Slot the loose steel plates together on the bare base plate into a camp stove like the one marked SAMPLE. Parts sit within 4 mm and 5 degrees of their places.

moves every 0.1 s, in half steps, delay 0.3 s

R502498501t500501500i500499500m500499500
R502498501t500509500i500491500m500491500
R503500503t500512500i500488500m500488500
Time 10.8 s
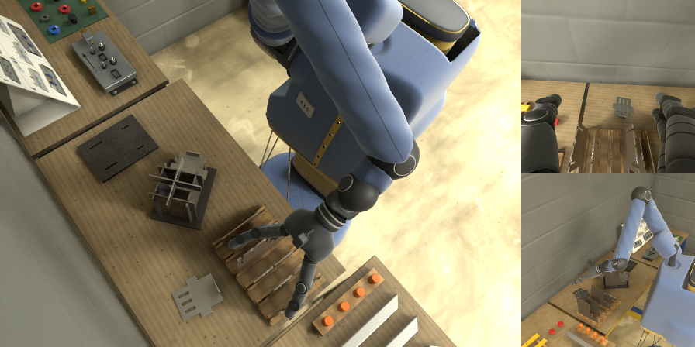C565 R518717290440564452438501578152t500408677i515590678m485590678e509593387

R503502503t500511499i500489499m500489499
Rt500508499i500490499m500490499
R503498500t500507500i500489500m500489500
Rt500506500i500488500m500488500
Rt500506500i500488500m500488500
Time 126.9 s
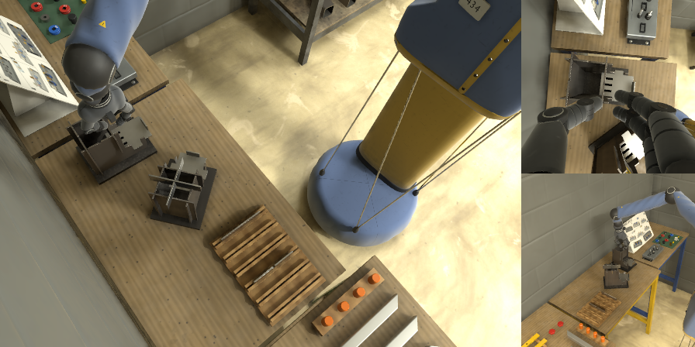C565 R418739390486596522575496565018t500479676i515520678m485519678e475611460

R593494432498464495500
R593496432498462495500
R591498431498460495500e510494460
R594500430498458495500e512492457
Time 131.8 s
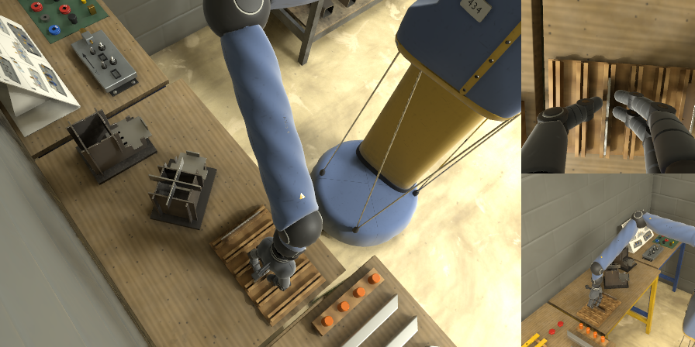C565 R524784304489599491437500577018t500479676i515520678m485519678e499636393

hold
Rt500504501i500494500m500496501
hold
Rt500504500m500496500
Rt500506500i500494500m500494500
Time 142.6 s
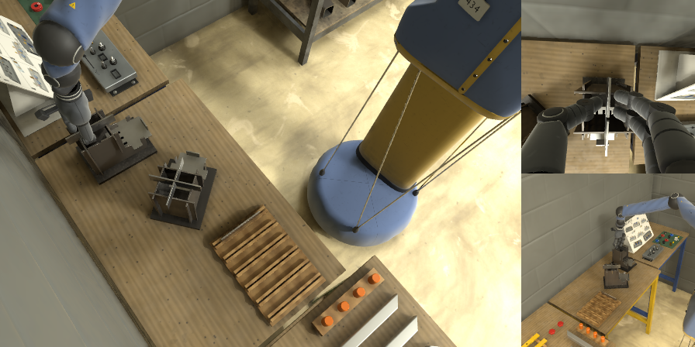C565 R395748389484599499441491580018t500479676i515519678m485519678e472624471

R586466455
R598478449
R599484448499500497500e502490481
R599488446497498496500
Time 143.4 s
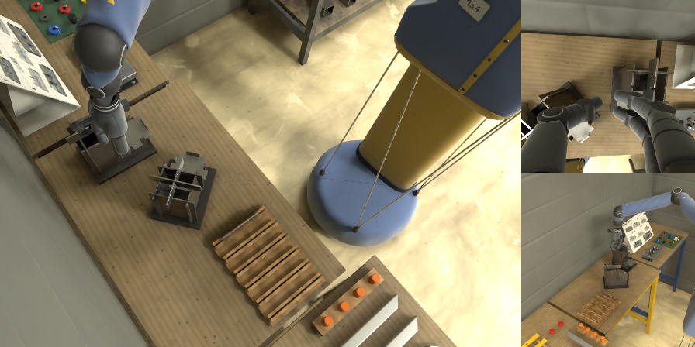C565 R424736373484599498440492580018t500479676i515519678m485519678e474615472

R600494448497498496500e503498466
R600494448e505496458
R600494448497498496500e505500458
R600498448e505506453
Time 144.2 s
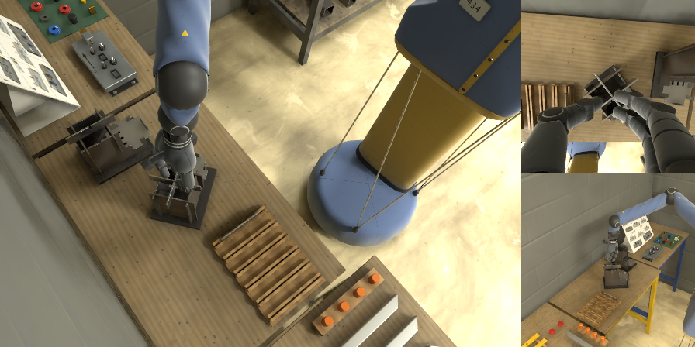C565 R465735351487599495438496579018t500479676i515519678m485519678e475614459

R591540455498496499500
R579560460499496497500
R565576467
R550588475496500498500
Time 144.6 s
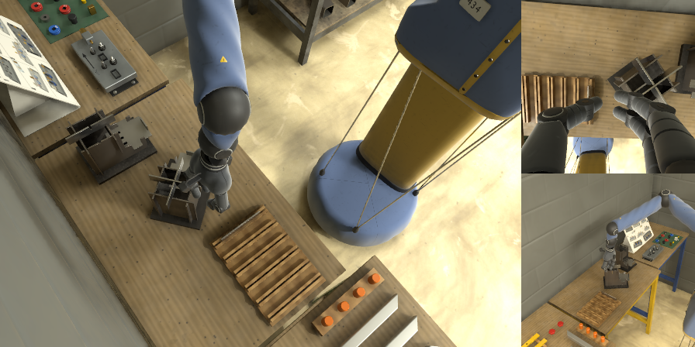C565 R483738341488599493438498578018t500479676i515519678m485519678e477615447

R536590484e503558470
R521578493
R512558494
R507540499
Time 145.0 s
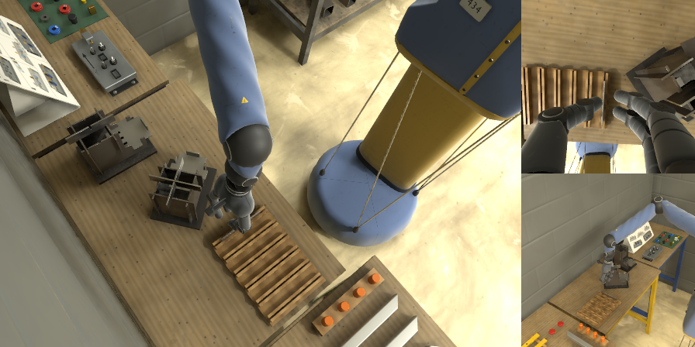C565 R497756333489599492437499577018t500479676i515519678m485519678e479625435

R504526500
R504516502
R503508499
R502504501
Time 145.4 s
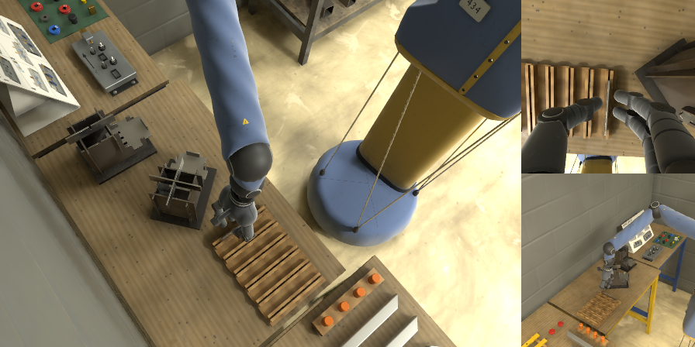C565 R499769332489599491436500577018t500479676i515519678m485519678e479633431

R502504501
hold
hold
R504496500
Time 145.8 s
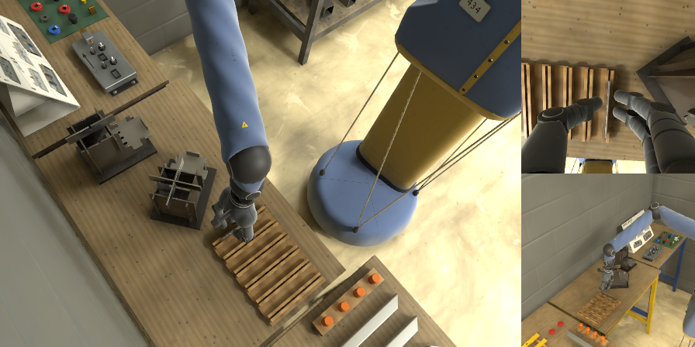C565 R499771332489599491436500577018t500479676i515519678m485519678e479635431

hold
R504498500
R502510501
R504522502
R504534502
R504540500
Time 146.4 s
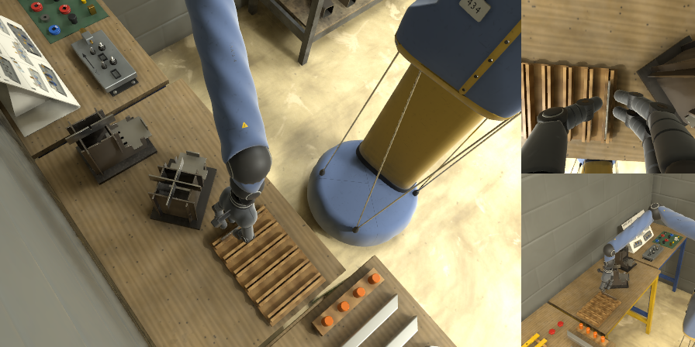C565 R499771332489599491436500577018t500479676i515519678m485519678e479635431

R503536499500500500500
R503526499
R504516500
R504510500
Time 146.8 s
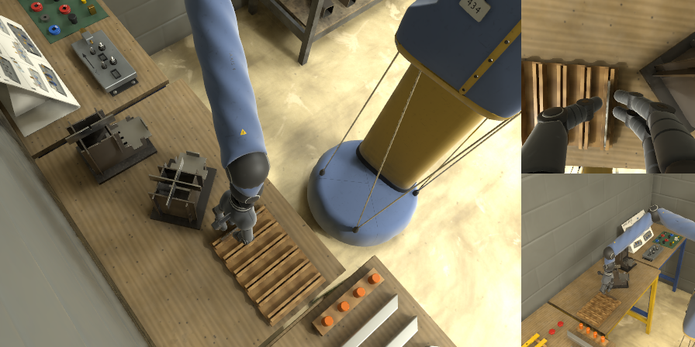C565 R499779332489599491437500577018t500479676i515519678m485519678e480640429

R503504499
R503502499
hold
hold
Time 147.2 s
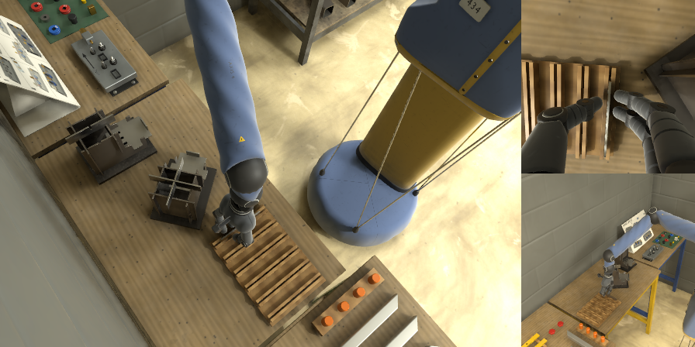C565 R499783332490599491436500577018t500479676i515519678m485519678e480643429

hold
hold
hold
R502498501
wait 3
Rt500504500i500494500m500495500
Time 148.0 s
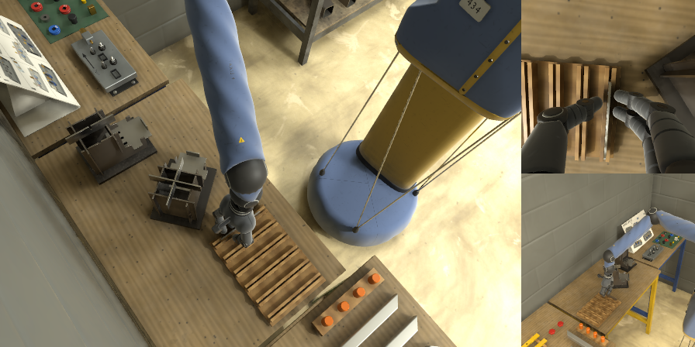C565 R499784332489599491436500577018t500479676i515519678m485519678e480644429

hold
Rm500495500
Rt500504501i500494500m500495500
Rt500504501i500494500m500495500
Rt500505500i500494500m500495500
Rt500506500i500499500m500499500
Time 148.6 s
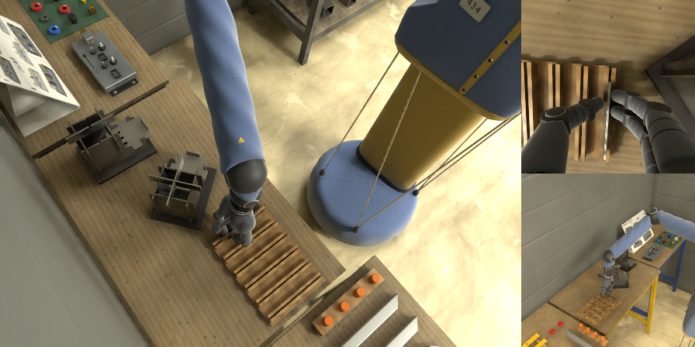C565 R499784332489599491436500577011t500482676i515515678m485516678e480644429

Rt500502499i500498499m500498499
Rt500509496i500491496m500492496
Rt500517491i500483492m500484493
Rt500523488i500479490m500479490
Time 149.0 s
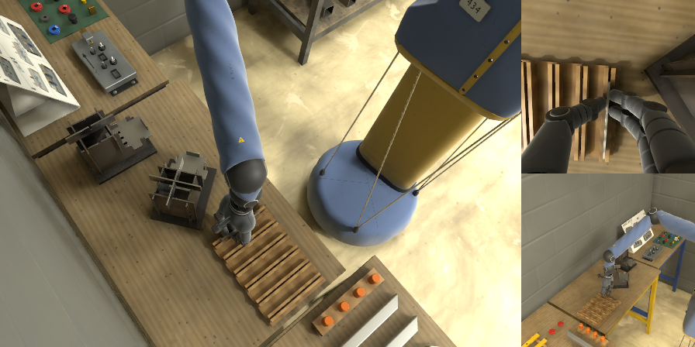C565 R499784332489599491437500577002t500487677i515510679m485512679e480644429

Rt500521489
Ri500479490
hold
R505492498
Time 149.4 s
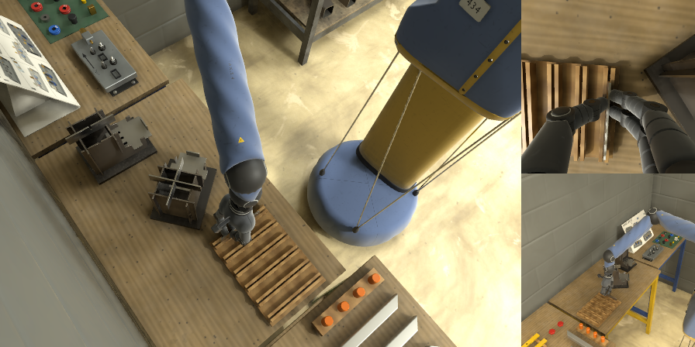C565 R499784332489599492437500577000t500489676i515510678m485511678e480644429

R505484498
R505470498
R505454498e497474505
R503454499
R503460499
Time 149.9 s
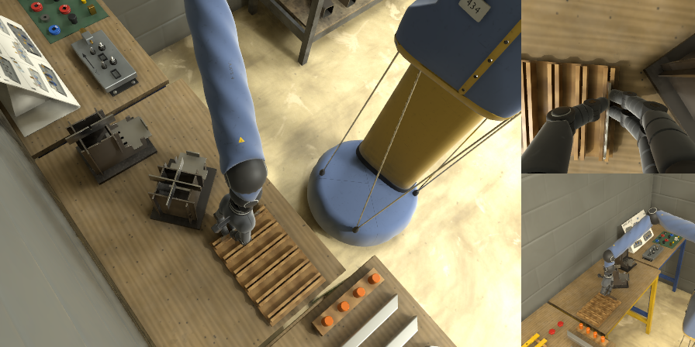C565 R499783332489599492437500577000t500489676i515510678m485510678e480643429

R502474501
R500484500
hold
hold
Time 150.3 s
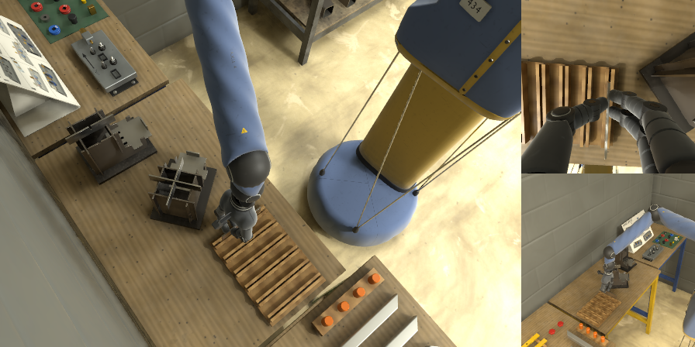C565 R500775332489599491436500577000t500489676i515509678m485510678e480638430

hold
R504482500m500483492
R504466502
R501444503
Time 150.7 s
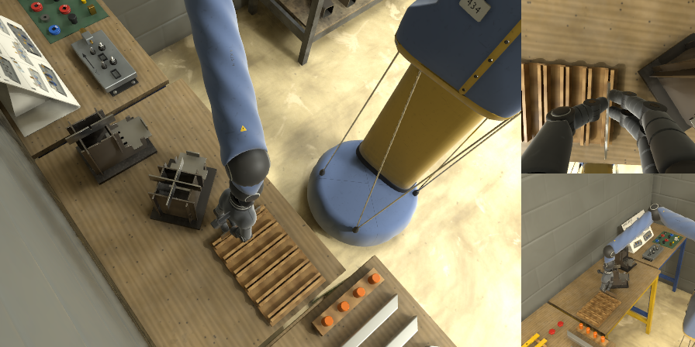C565 R499774332489599491436500577000t500489676i515509678m485510678e479637430

R497430505
R488410506503510499500
R481400513503520499500e498444523
R465398521503528499500
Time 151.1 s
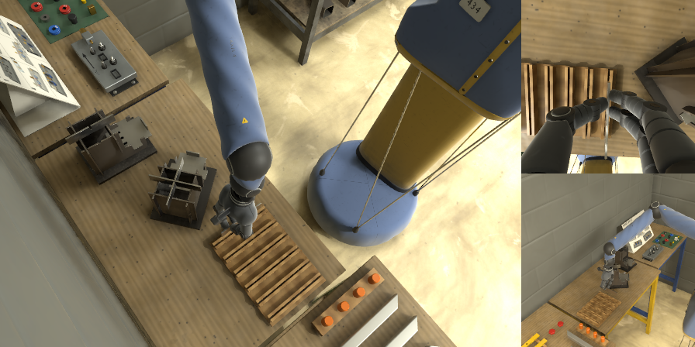C565 R499766332489599491437500577000t500489676i515509678m485510678e479634432

R450406534503534499500
R435422542504538500500e493464543
R426440549504542500500e499450535
R418458551505546498500e500456533
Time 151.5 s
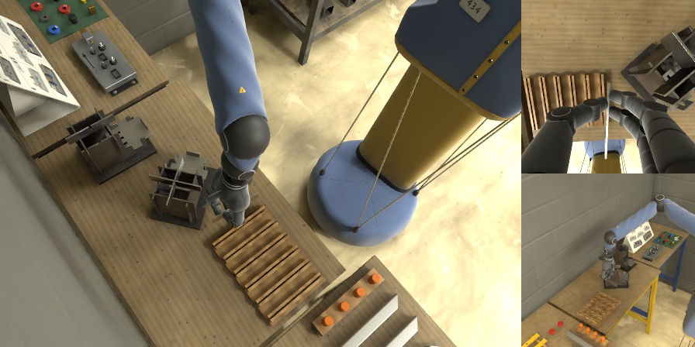C565 R493747336489599493449500586000t500489676i515509678m485510678e478622438

R413470556504548500500e495480538
R411484559504548500500e492502540
R410492559504548500500e496494527
R410496559504550500500e499486520
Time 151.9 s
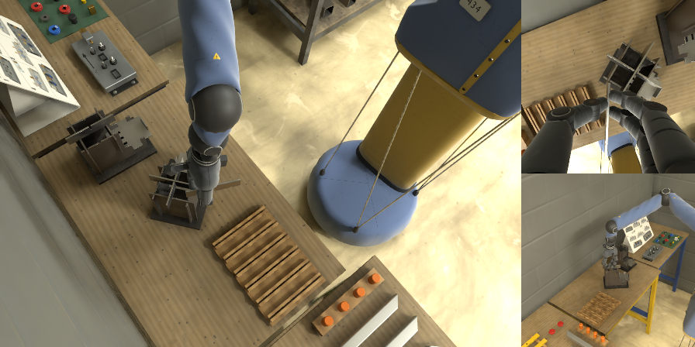C565 R476736347489599499478498598000t500489676i515509678m485510678e477612447

R410494557504552500500e498494517
R410494557504552500500e495512520
R410494559504550500500e493520519
R410496559504548502500e494520513
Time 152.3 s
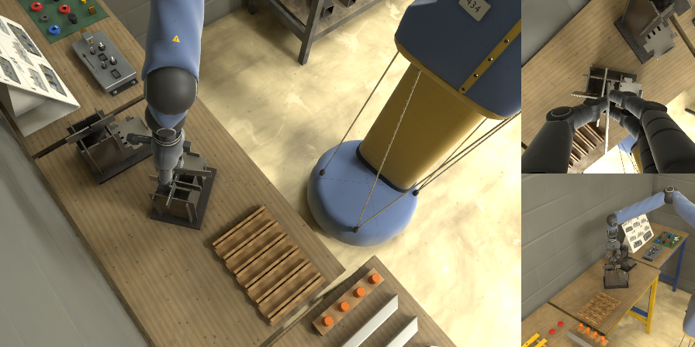C565 R459735358490599505510496599000t500489676i515509678m485510678e476610455

R410496559504546502500e495520506
R410496559504544502500e496522505
R411496559504542500500e497522496
R412496558503538499500e497524492
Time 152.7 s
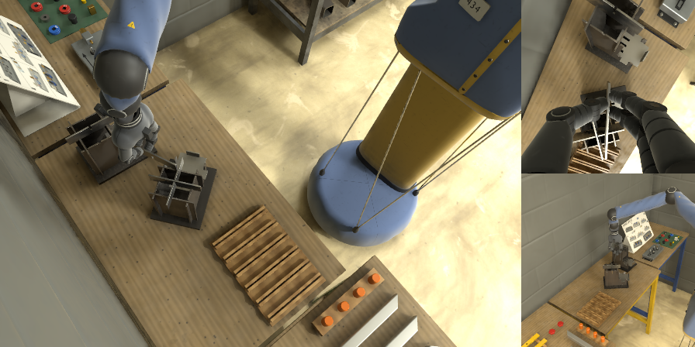C565 R437735372494599511549493587000t500489676i515509678m485510678e475612460

R411494555502534501500e498524486
R410494557504528502500e501524480
R418496554504520502500e500528471
R434496544501510503500e500522473
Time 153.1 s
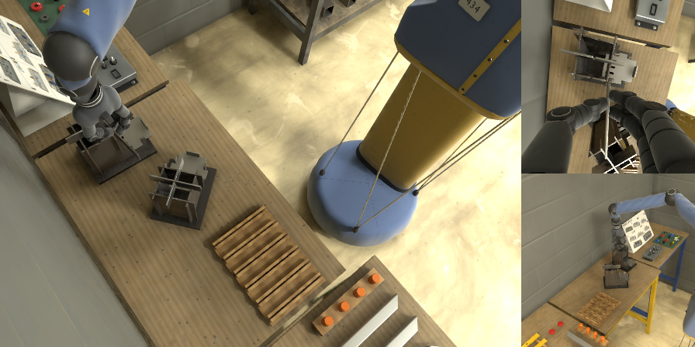C565 R417735385499599514572491568000t500489676i515509678m485510678e474616461

R450496534
R466494524
R481494517
R489494510
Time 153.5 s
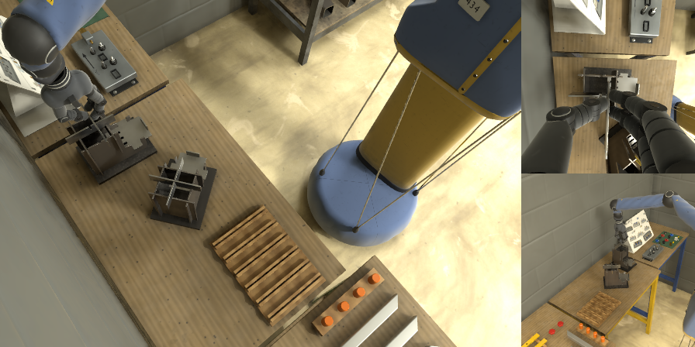C565 R400735395501599515580490559000t500489676i515509678m485510678e474619459

R493496505
R498496504
R501496503
hold
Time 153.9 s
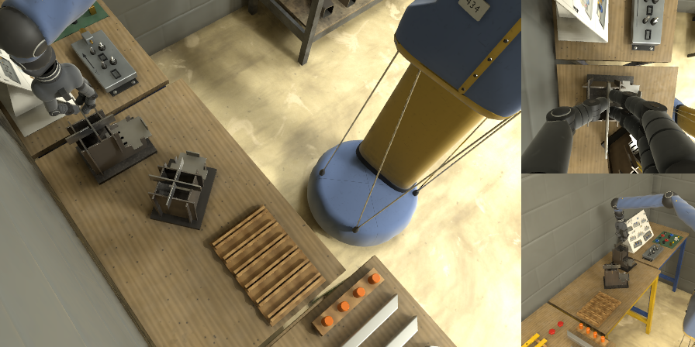C565 R395735399500599515580491559000t500489676i515509678m485510678e474620458

R504496502
hold
hold
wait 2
Ri500479489
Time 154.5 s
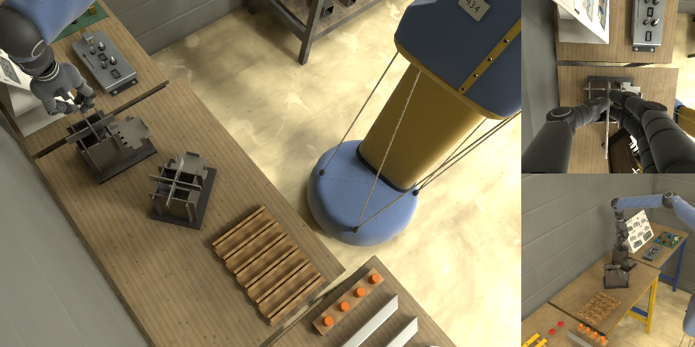C565 R395735399500599515580491559000t500489676i515509678m485510678e474620457

R506494501
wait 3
R504504500500502500500
R504512500503504499500
R504514500
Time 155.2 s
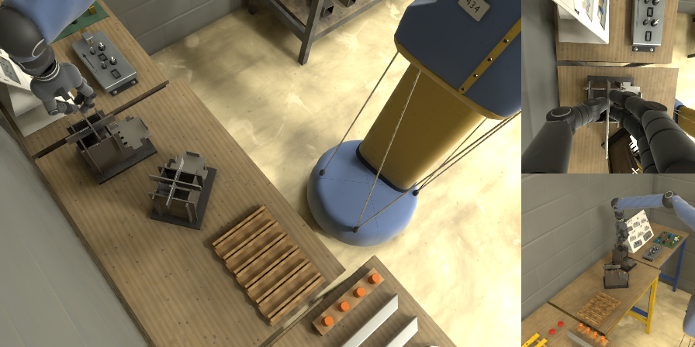C565 R395735399500599515580491559000t500489676i515509678m485510678e474620458

R504510500
R504504502
R505502503
hold
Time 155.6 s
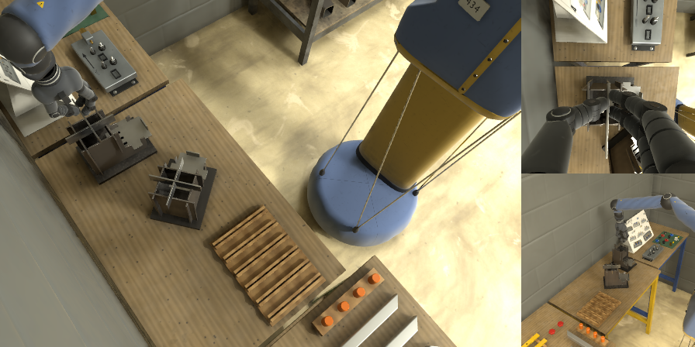C565 R395738399501599516581490557000t500489676i515509678m485510678e474622455

R504498500
hold
hold
hold
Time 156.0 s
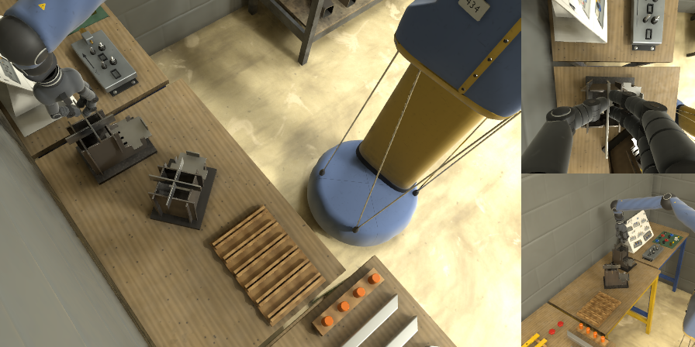C565 R395739399501599516581490558000t500489676i515509678m485510678e474623456

R504498500
R503500499
R503504499
R504510500
R504516502
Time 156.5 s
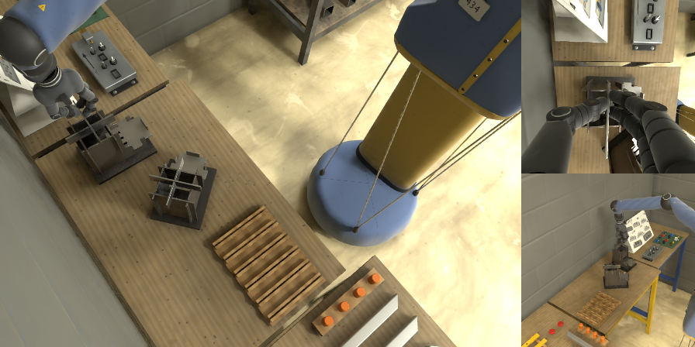C565 R395739399501599516581490558000t500489676i515509678m485510678e474623455

R504522502
R504526500
R504526500
R506520501
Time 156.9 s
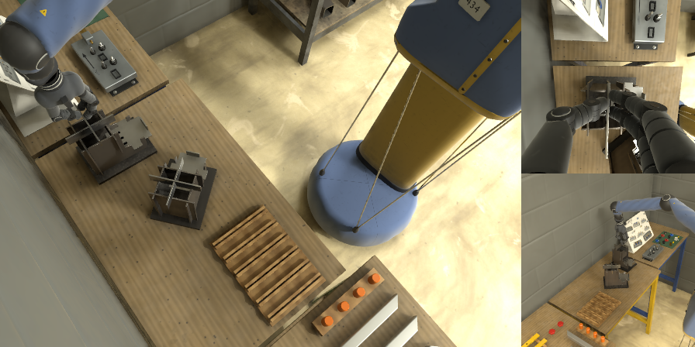C565 R394742399501599516581490558000t500489676i515509678m485510678e474625454

R505514503
R504504502
hold
R504500500
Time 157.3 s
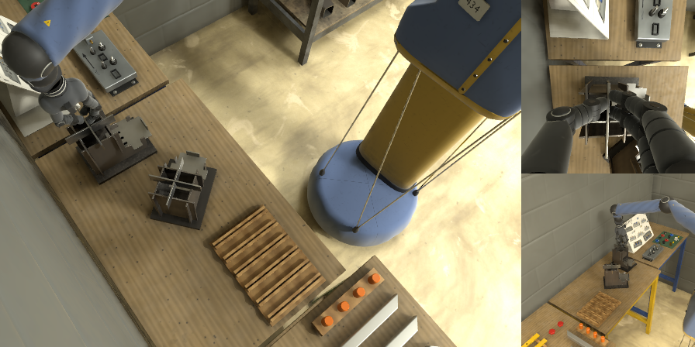C565 R394748399501599516581490557000t500489676i515509678m485510678e474629453

hold
Rt500515493i500484493m500487495
Rt500505498i500494498m500495498
Rt500499500i500501500m500501500
Rt500498500i500502500m500502500
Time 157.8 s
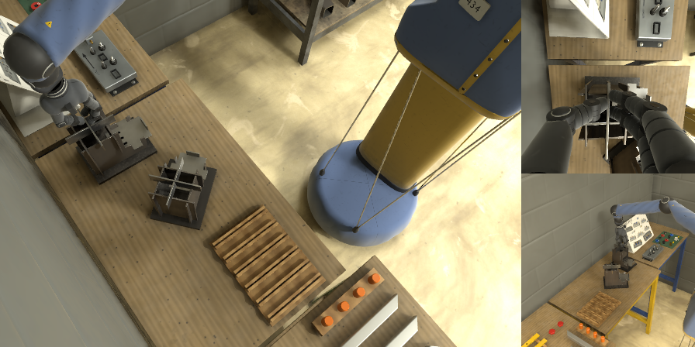C565 R394749399501599516581490558000t500489676i515509678m485510678e474629453

Rt500497500i500503500m500503500
Rt500496500i500504500m500504500
Rt500492500i500509500m500508500
Rt500494500i500507500m500506500
hold
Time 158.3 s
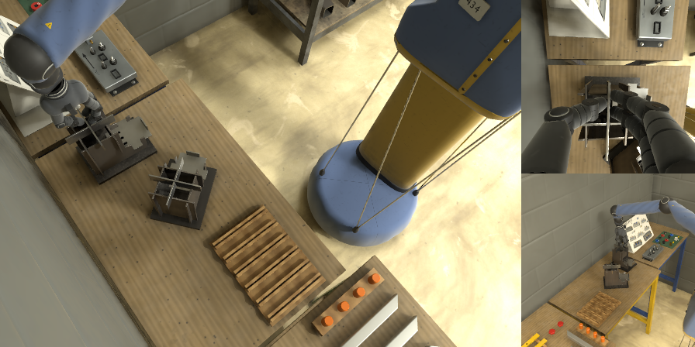C565 R394750399501599516581490558004t500486676i515512678m485513678e474630453

hold
Rt500499500
hold
hold
R504484500t500491500i500508499m500509500
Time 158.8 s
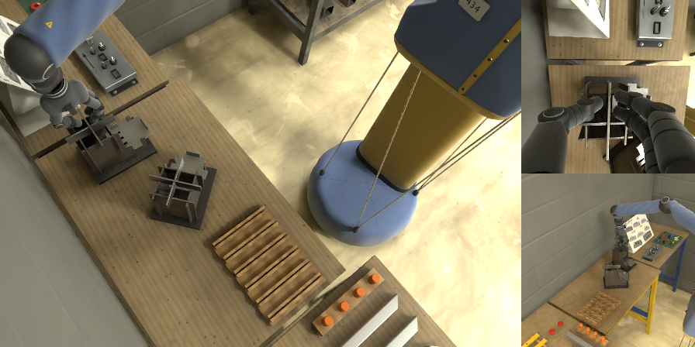C565 R394749399501599516581490558018t500479676i515520678m485519678e474629454

R504468500t500483500i500517499m500517500
R506448501t500476500i500524500m500524500
R513436504t500477500i500525500m500524500
R536424508i500517500
R558422513t500492500e501450545
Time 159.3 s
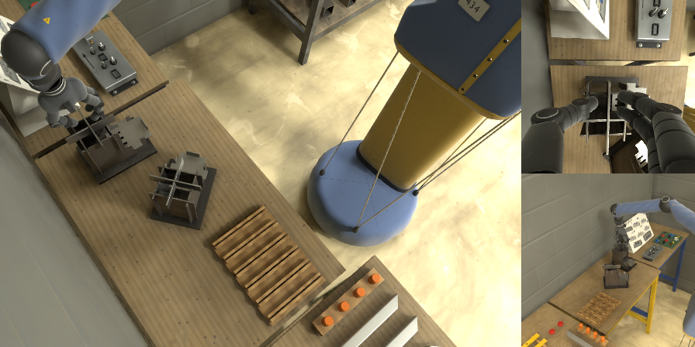C565 R394746399501599516581490558040t500468676i515530678m485530678e474628454

R574434516e503444553
R581450517e507446550
R572468512
R555482511
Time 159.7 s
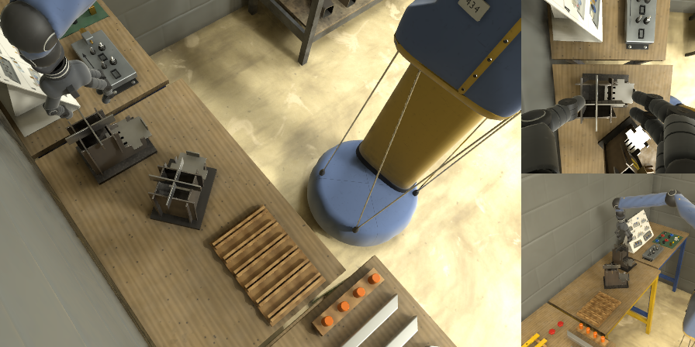C565 R402731400500599516581491558078t500449676i515550678m485550678e474618464

R537490507
R526492506
R521494503
R517494502
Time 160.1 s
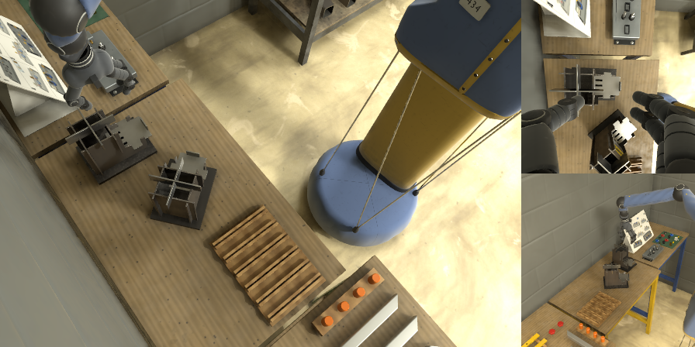C565 R415725403500599516581491558079t500448676i515550678m485550678e475609475

R513494502
R510494503
hold
hold
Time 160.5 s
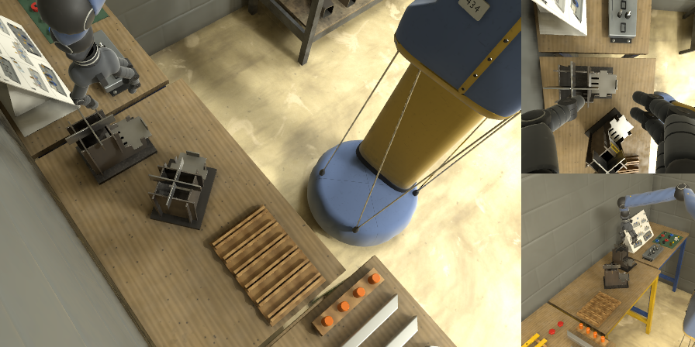C565 R419725403500599516581490558079t500448676i515550678m485550678e475608478

hold
hold
hold
hold
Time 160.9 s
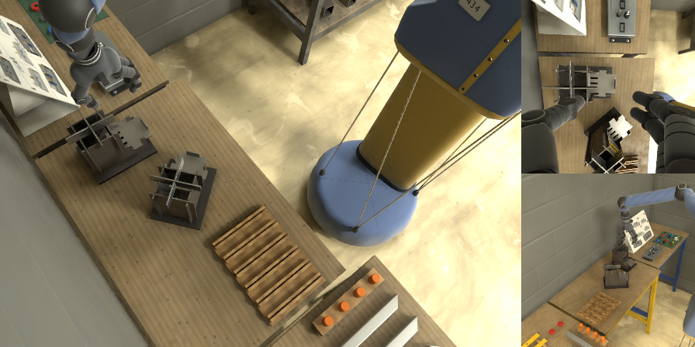C565 R419724404501599516581490558079t500448676i515550678m485550678e475608478

hold
hold
hold
hold
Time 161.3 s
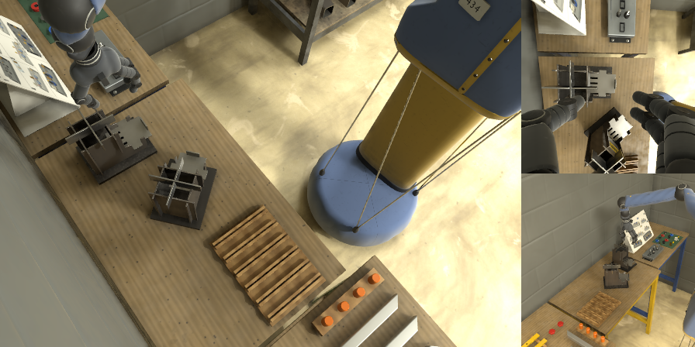C565 R419724404501599516581490558079t500448676i515550678m485550678e475608478

hold
hold
hold
hold
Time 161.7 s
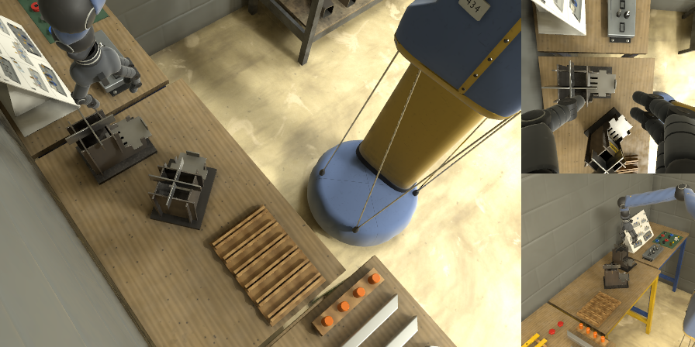C565 R419724404501599516581490558079t500448676i515550678m485550678e475608478

done
